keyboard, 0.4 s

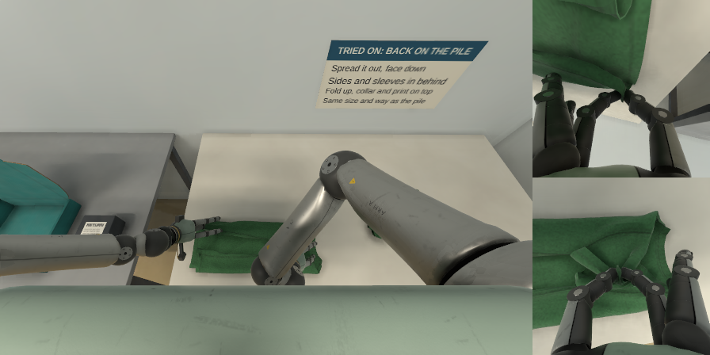R 90 791 199, 13 83 54, 99 -11 -6, 0, tips 0 -13 146, 23 84 143, 0 5 147, -23 78 145. L -259 800 300, 24 81 54, -97 20 13, 0, tips 0 11 146, 23 -87 141, 0 -6 147, -23 -78 145. Base. Head 0 57. Camera 846, 0 84 54, 100 0 0

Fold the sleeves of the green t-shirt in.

R> f16 s15 L> d1 f8 s6 i1
